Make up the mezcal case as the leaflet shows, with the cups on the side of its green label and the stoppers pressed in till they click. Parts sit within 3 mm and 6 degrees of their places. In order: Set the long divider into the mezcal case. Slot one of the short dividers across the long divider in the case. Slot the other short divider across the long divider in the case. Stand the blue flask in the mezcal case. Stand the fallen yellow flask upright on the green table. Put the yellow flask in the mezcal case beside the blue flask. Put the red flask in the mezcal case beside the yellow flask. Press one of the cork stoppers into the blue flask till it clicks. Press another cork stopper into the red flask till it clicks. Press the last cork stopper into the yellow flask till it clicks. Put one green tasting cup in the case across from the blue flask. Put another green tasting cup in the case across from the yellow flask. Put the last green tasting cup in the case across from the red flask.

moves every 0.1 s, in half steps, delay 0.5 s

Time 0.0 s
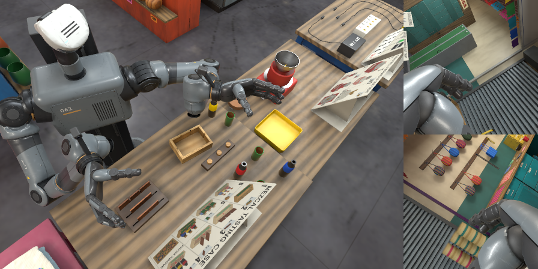C559 R467645294596486478478499403096t517487622i529606624m506607625r482607621e378727320 L555632357558483421420504440096t517513622i529394624m506393625r482393621e522695449

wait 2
Lr501511502
Lr504542495
Lr505563468
Lr504551450
Lr501524457
hold
Lr500501493
Lr500500495
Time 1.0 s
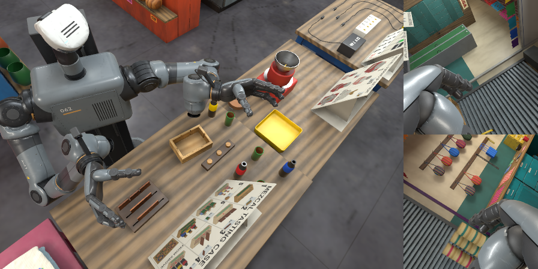C559 R467645294596486478478499403096t517487622i529606624m506607625r482607621e378727320 L555632357558483421420504440096t517513622i529394624m506393625r485422620e522695449

R500498500 L500498500r500499496
R500490500e500490500 L500490500e500490500
R500480500e500480500 L500480500e500480500
R498472501e498472501 L498470501e500470500
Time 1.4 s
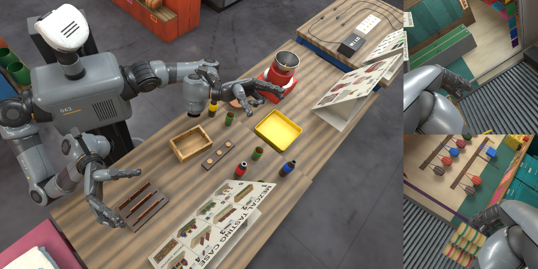C559 R467645294596486478478499403096t517487622i529606624m506607625r482607621e378727320 L555632357559483421420504440096t517513622i529394624m506393625r487461572e522695449

R498464501e500464500 L498464501e500464500
R500454500e502458499 L498456501e501458497
R500448500e507452497 L500448500e503454497
R500450500e506454498 L500450500e503454497
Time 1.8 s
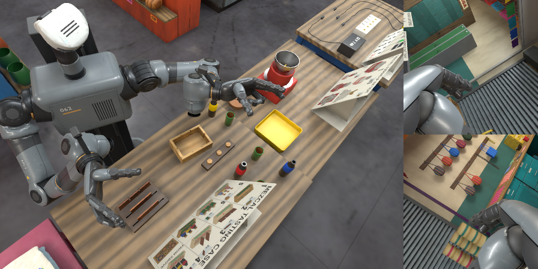C559 R467643294597486478478499403096t517487622i529606624m506607625r482607621e379726320 L555630357559483421420504440096t517513622i529394624m506393625r487460567e522694449

R500456500e502458499 L500456500e502458499
R498460501e500460500 L500458500e500460500
R498464501e498462501 L500462500e500462500
R500460500e500460500 L498460501e500460500
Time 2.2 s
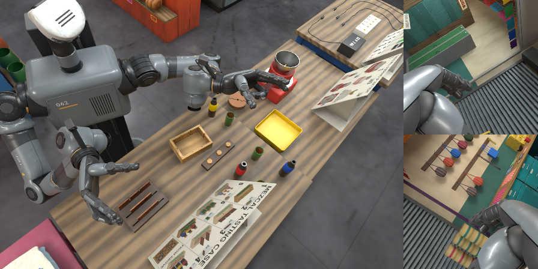C559 R467634294597486478478499403096t517487622i529606624m506607625r482607621e379718320 L555621357559483421420504440096t517513622i529394624m506393625r487460567e523687448

R500460500e498460501 L498462501e498460501
R500458500e498458501 L500458500e500458500
R500456500e500458500 L500456500e500456500
R500458500e500460500 L500458500e500458500
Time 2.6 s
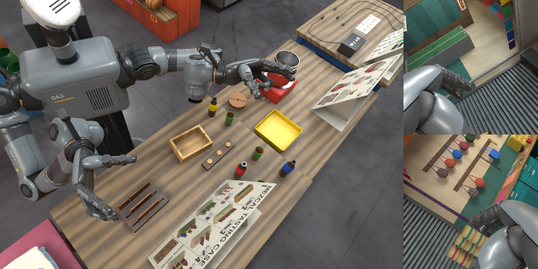C559 R467625294596486478478499403096t517487622i529606624m506607625r482607621e380709320 L555612357559483421420504440096t517513622i529394624m506393625r487460567e523677448

R500458500e500460500 L500458500e500458500
R498460501e498460501 L500460500e500460500
R498460501e498460501 L498458501e500460500
R500458500e500458500 L498458501e500458500
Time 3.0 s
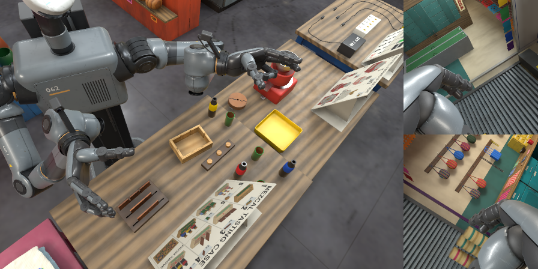C559 R467616294597486478478499403096t517487622i529606624m506607625r482607621e380700320 L555603357559483421420504440096t517513622i529394624m506393625r487460567e523668448

R500456500e500458500 L498456501e500456500
R500458500e498458501 L500458500e500458500
R500458500e498458501 L500458500e500456500
R500458500e500458500 L500458500e500456500
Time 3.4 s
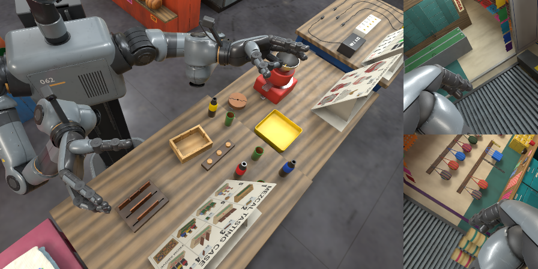C559 R467607294597486478478499403096t517487622i529606624m506607625r482607621e380691320 L555594357559483421420504440096t517513622i529394624m506393625r487460567e523659448

R497458499e500458500 L500458500e500458500
R497460499e498460501 L500460500e500460500
R500458500e500458500 L500458500e500458500
R500460500e498458501 L498460501e500460500
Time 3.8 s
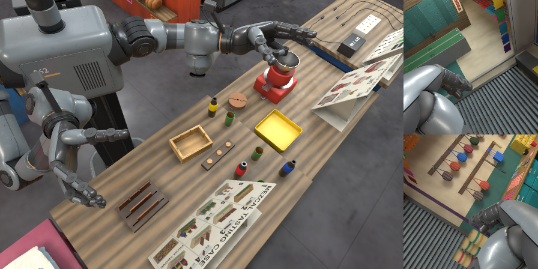C559 R467597294597486478478499403096t517487622i529606624m506607625r482607621e380682320 L555584357559483421420504440096t517513622i529394624m506393625r487460567e523650448

R500466500e493464503 L498466501e497462503
R500478500e493472503 L500476500e496470506
R498488501e496484502 L500488500
hold
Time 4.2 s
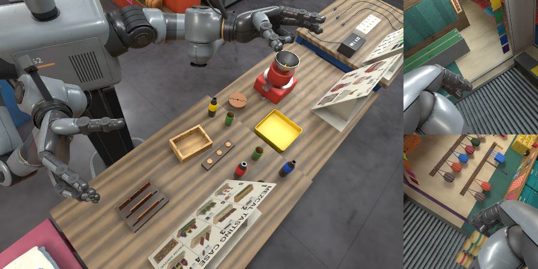C559 R467588294597486478478499403096t517487622i529606624m506607625r482607621e379673320 L555575357559483421420504440096t517513622i529394624m506393625r487460567e523641448

hold
hold
B500500508
B500500524
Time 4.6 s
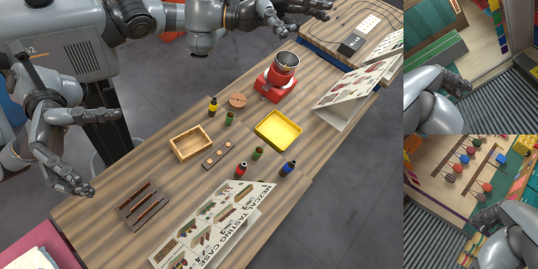C559 R467582294596486478478499403096t517487622i529606624m506607625r482607621e378665320 L555569357559483421420504440096t517513622i529394624m506393625r487460567e522633449

R501498502 B500500543
R504498505 L503500507 B500500557
R507498508 L505500509 B500500563
B500500560
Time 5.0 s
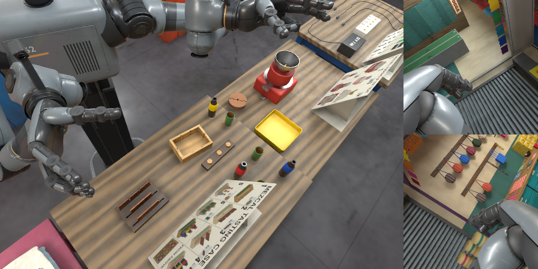C559 R467582294597486478478499403096t517487622i529606624m506607625r482607621e378664320 L555569357559483421420504440096t517513622i529394624m506393625r487460567e522632449

B500500550
R495500495 B500500534
L495498493 B500500515
R495500493 L497498490
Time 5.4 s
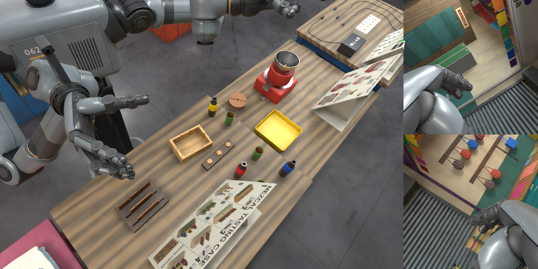C559 R482582303599486491491499400096t517487622i529606623m506607625r482607621e388664318 L561569378569483429429504430096t517513622i529394624m506393625r487460567e517632462

hold
hold
hold
hold
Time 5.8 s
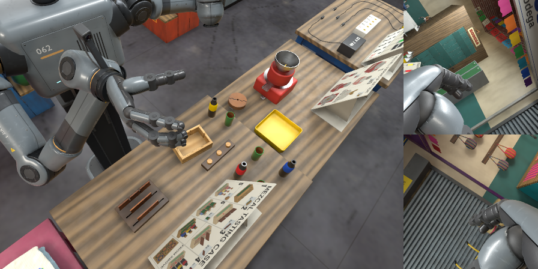C559 R496582316599486504504499400096t517487622i529606623m506607625r482607621e403664318 L564569401577483439439504421096t517513622i529394623m506393625r487460567e508633479

hold
hold
hold
E494506
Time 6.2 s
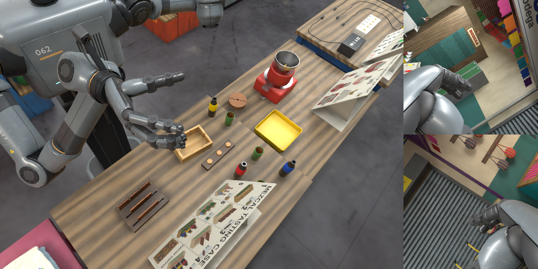C559 R495582315599486504504499400096t517487622i529606623m506607625r482607621e403664318 L564569399577483439438504421096t517513622i529394623m506393625r487460567e508632479

E475522
E453541
E443549
E455539
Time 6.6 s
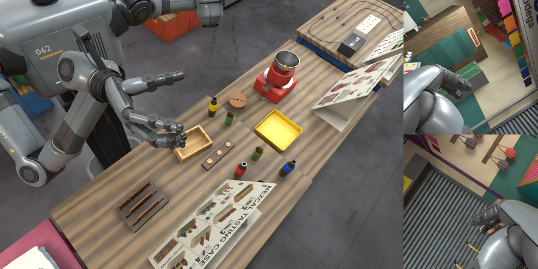C559 R495582315599486504504499400096t517487622i529606623m506607625r482607621e403664318 L564569399577483439438504421096t517513622i529394623m506393625r487460567e508632479

hold
hold
hold
hold
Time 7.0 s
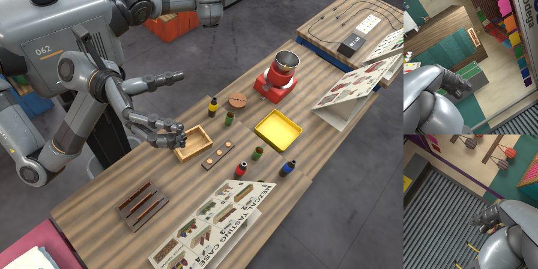C559 R496582315599486504504499400096t517487622i529606623m506607625r482607621e403664318 L564569399577483439438504421096t517513622i529394623m506393625r487460567e508632479

hold
hold
L494524481t500498501i500501501m500502500e506514487
L490552459t500493502i499507501m500507500e513530473
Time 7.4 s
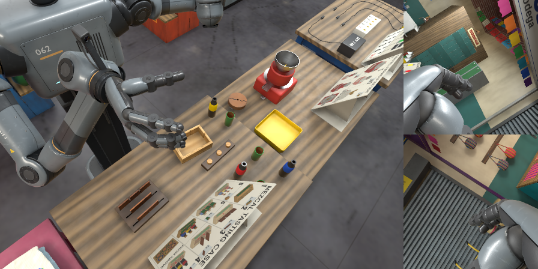C559 R496582315599486504504499400096t517487622i529606623m506607625r482607621e403664318 L564569399577483439438504421096t517513622i529394623m506393625r487460567e508632479

L484570444502502499500t500489502i499511501m500512500e513546462
L476578436506504500500t500490501i499514501m500512500e508558456
L470582437512508502500t500488500i499512500m500512500e496568458
L464582439518512501500t500490500i499511500m500512500e483576464
L460580445524516501500t500490500i499511500m500512500e467576472
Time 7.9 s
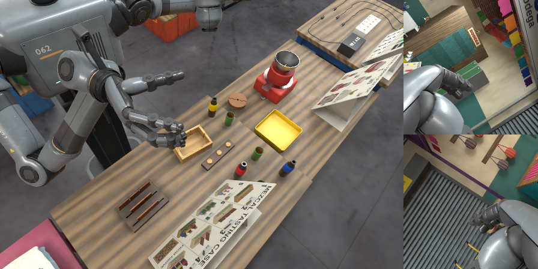C559 R495582316599486504504499400096t517487622i529606623m506607625r482607621e403664318 L563573396577483439439504421096t517512622i529395624m506394625r487460567e509633478

L457578446529518501500t500488500i499511500m500512500e458574481
L455578447530520501500t500490500i499511500m500512500e449570486
L453578448530520501500t500491500i499512500m500512500e454550499
L449576449532520500500t500491500i499511500m500512500
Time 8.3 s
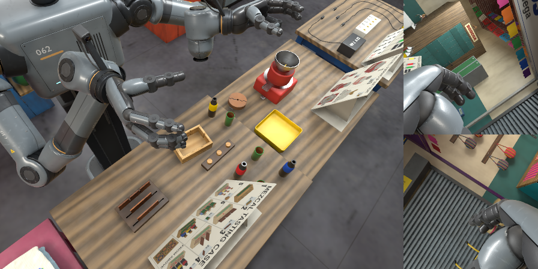C559 R496582315599486504504499400096t517487622i529606623m506607625r482607621e403664318 L558590383575488435436509424070t517498624i527412625m506410625r487460567e510645469

L446576451533522502500t500490500i499506500m500505500
L444578453533522502500t500493500i500502500m500502500
L443576454533520502500t500491498i499506498m500506498r500500499e504492509
L441574455533520502500t500498500i500502500m500503500
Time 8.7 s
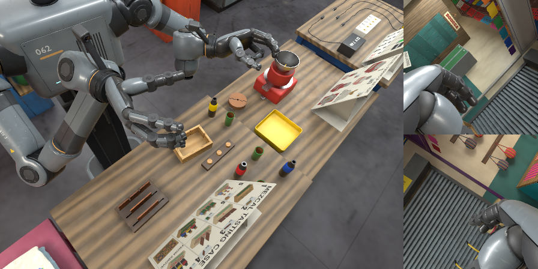C559 R495582315599486504504499400096t517487622i529606623m506607625r482607621e403664318 L548608370566503425426524437043t517485624i526425625m506425625r487460567e502661464

L441574455533522502500t500497499i500502499m500501499
L439576456534522504500t501488497i500505499m500504499r500500498
L437574456533520502500t500499500i500501500m500501500r500500501e509506479
L435572457533520502500t500494499i500503500m500504500r500500499e510508472
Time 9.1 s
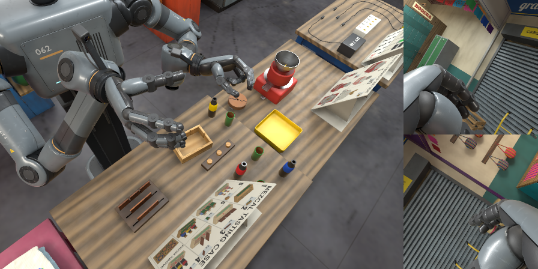C559 R495582315599486504504499400096t517487622i529606623m506607625r482607621e403664318 L536626359554523419418537456025t517475624i525434625m506433625r487460567e498663467

L433574458535522501500t499506502i500496501m500497501r500500501e507512469
L431574459534522504500e503518464
L432574461534522504500e501522459
L432574461533522502500e499522455
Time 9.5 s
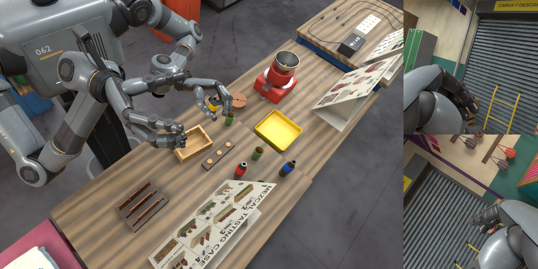C559 R496582315599486504504499400096t517487622i529606623m506607625r482607621e403664318 L522643350542544420413544478012t518466622i525439624m506438623r487460565e499663465

L432574461533520502500i500499500e496522452
L431572463533520502500e490522450
L429574464533522502500e488524449
L429576464533522502500e484524446
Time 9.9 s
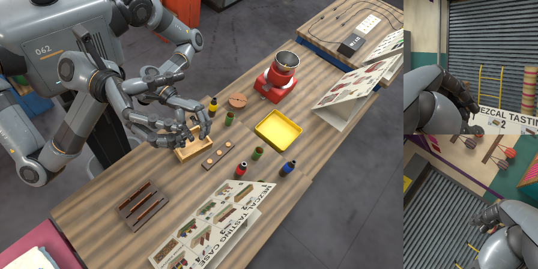C559 R496582315599486504504499400096t517487622i529606623m506607625r482607621e403664318 L507660341530563428411545503018t517470624i525436624m506436624r487460566e500666458

L429576464533520502500e483522442
L432576465533520502500e481518443
L432578465533520502500e477518443
L431580468533520502500e475516443
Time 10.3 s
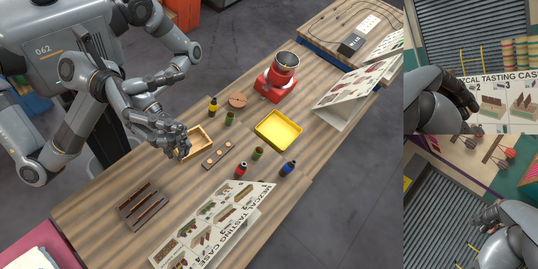C559 R496582315599486504504499400096t517487622i529606623m506607625r482607621e403664318 L492677333520580443413541527020t516472624i525435625m506435624r487460566e499671447

L432582470534520504500e472514442
L436580470531520502500e471510445
L441578472529520503500e472508447
L452566478525516503500e476504458
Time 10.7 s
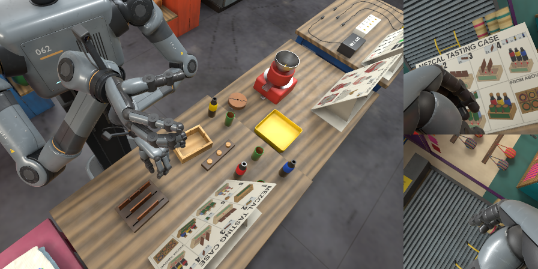C559 R496582315599486504504499400096t517487622i529606623m506607625r482607621e403664318 L477694326512592462418531549020t516472624i525435625m506435624r487460566e495676435

L468546485518512501500
L482524492
L495508498503502501500
hold
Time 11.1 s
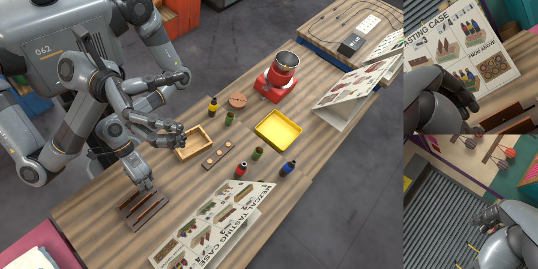C559 R495582315599486504504499400096t517487622i529606623m506607625r482607621e403664318 L462713320507599484426516566020t516472624i525435625m506435624r487460566e489679422

hold
L499512513498502501500
L497526525
L500534522
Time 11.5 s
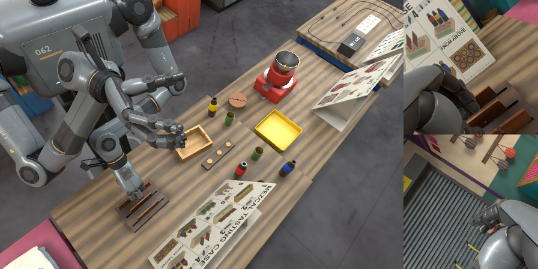C559 R495582315599486504504499400096t517487622i529606623m506607625r482607621e403664318 L456721318505600495431507572020t516472624i525435625m506435624r487460566e485680415

L499534509
L501532502
L499524498
L500514500
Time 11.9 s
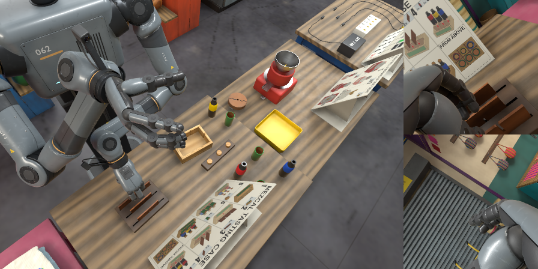C559 R495582315599486504504499400096t517487622i529606623m506607625r482607621e403664318 L456723320505600495432507573020t516472624i525435625m506435624r487460566e485680416

hold
hold
hold
Lt500496500i500502500m500502500
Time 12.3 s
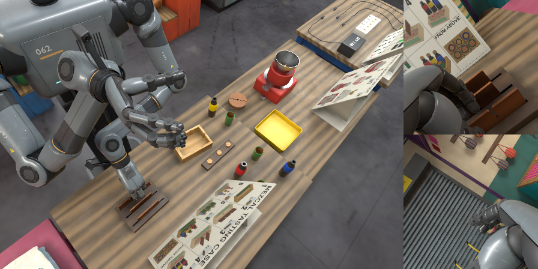C559 R495582315599486504504499400096t517487622i529606623m506607625r482607621e403664318 L456730322505600495432507573020t516472624i525435625m506435624r487460566e485681419

Lt500494500i500505500m500505500
Lt500494500
Lt500494500i500505500m500505500
Lt500495500i500505500m500505500
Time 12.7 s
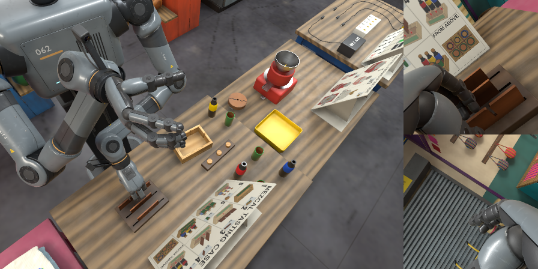C559 R495582315599486504504499400096t517487622i529606623m506607625r482607621e403664318 L456731322505600495432507573020t516472624i525435625m506435624r487460566e485681419

Lt500495500i500505500m500505500
Lt500495500i500505500m500505500
Lt500498500i499506500m500505500
Lt501492497i500504498m500503498
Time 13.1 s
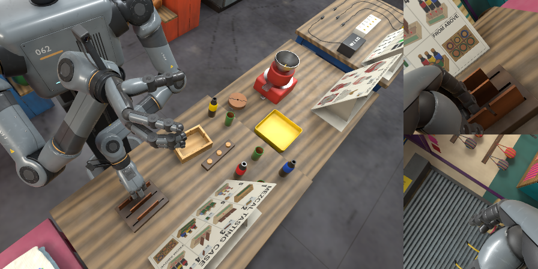C559 R495582315599486504504499400096t517487622i529606623m506607625r482607621e403664318 L456731322505600495432507573010t517466624i525439625m506440624r487460566e485681420

Lt503477490i499510495m500509494r500500498
Lt505464481i499515492m500514491r500500497
Lt506463479i499518491m500516490
L500496500t506465480i498519491m500517490r500500497
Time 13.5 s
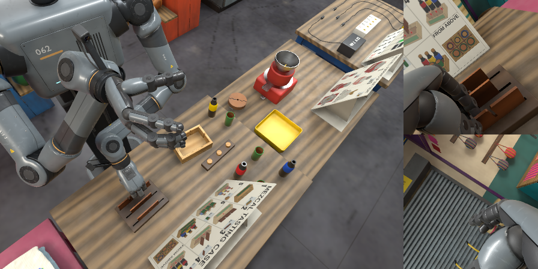C559 R495582315599486504504499400096t517487622i529606623m506607625r482607621e403664318 L456731322505600495432507573001t516462624i524444625m506445625r487460566e485681420

L500478500t506466481r500500497
L501462502e509496496
L506466509r500500497
L514476518499502498500
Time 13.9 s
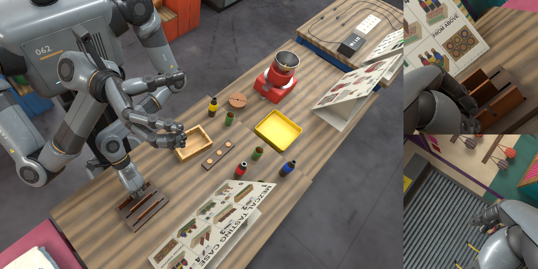C559 R495582315599486504504499400096t517487622i529606623m506607625r482607621e403664318 L456731322505600495432507573000t516459623i524445624m506445624r487460564e485681420

L528478536501504497500
L542478554502506499500r500499498
L552478570502506499500e549474573
L559476575501506497500e554464580
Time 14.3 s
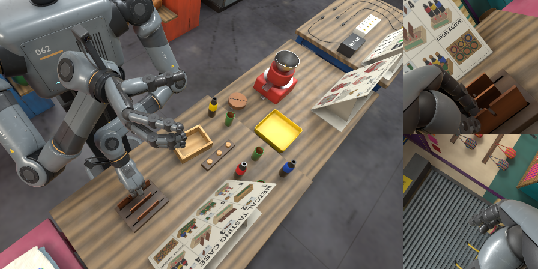C559 R495582315599486504504499400096t517487622i529606623m506607625r482607621e403664318 L456726322504600494432507573000t516459623i524445624m506445624r487460561e485681419

L561478577501506497500r500499499e552456585
L561482577503506497500e547450589
L563484576503508497500e543438590
L563486576501508497500e541424589
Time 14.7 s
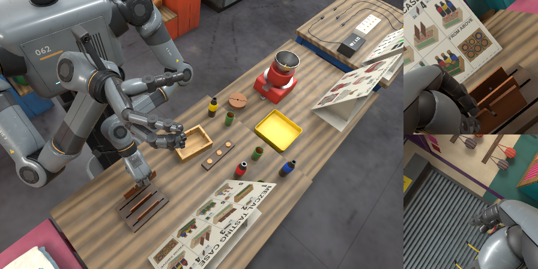C559 R495582315599486504504499400096t517487622i529606623m506607625r482607621e403664318 L463721331505600495434507575000t516459623i524445624m506445624r487459558e491679427

L563488576502506499500
L563492576504506498500
L566496577503506497500
L567498574501508497500e519380563
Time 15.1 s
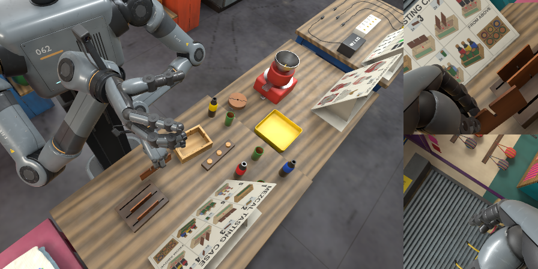C559 R496582315599486504504499400096t517487622i529606623m506607625r482607621e403664318 L477717348507600496438508578000t516459623i524445624m506445624r487458557e502670446

L565502571501508497500e514380546
L561508566502506499500
L550512553502504499500
L535510538502502499500
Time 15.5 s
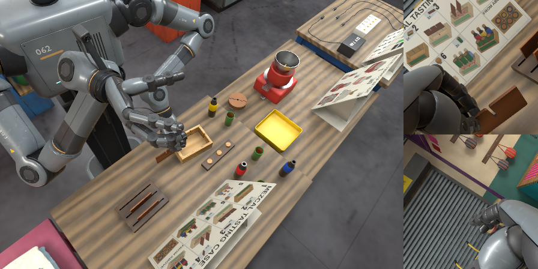C559 R496582315599486504504499400096t517487622i529606623m506607625r482607621e403664318 L491714365508600497443507582000t516459623i524445624m506445624r487458557e509652465

L518506518
L506502504
hold
hold
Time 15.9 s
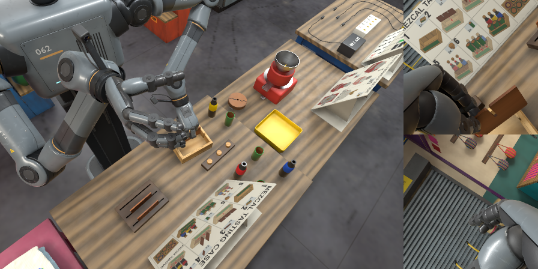C559 R496582315599486504504499400096t517487622i529606623m506607625r482607621e403664318 L504715380509600497447507584000t516459623i524445624m506445624r487458557e512627476

L502506495503502501500
L506510489503502503500
L505512491501502502500
L501514497
L498514501
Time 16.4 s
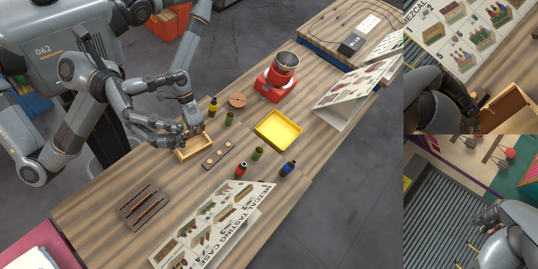C559 R495582315599486504504499400096t517487622i529606623m506607625r482607621e403664318 L508716383509600498448507585000t516459623i524445624m506445624r487458557e512620477

L500512500
L497508499
hold
hold
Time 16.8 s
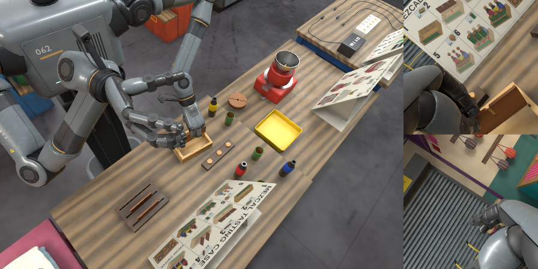C559 R496582315599486504504499400096t517487622i529606623m506607625r482607621e403664318 L509718382508600499448505586000t516459623i524445624m506445624r487458557e512623477

Lt507466481r500499499
hold
hold
L500502500499500503500
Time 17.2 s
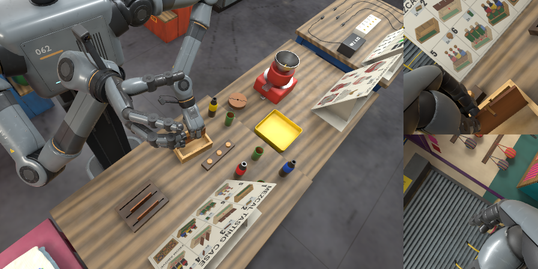C559 R495582315599486504504499400096t517487622i529606623m506607625r482607621e403664318 L509720382508600499449505586000t516459623i524445624m506445624r487458557e512625477

L500504500
L501506502498500505500
L501506502496500506500
L503504501496500506500
L501504502498500505500
L501508502
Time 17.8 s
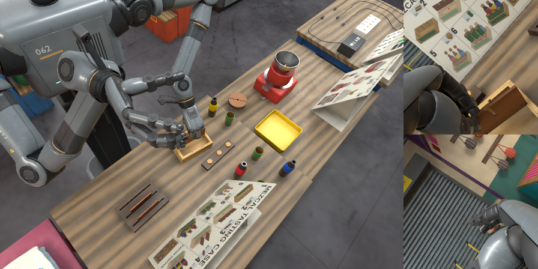C559 R495582315599486504504499400096t517487622i529606623m506607625r482607621e403664318 L508721382507600498449505586000t516459623i524445624m506445624r486457556e512625477

L501508502499500503500
L500506500
L500502500
hold
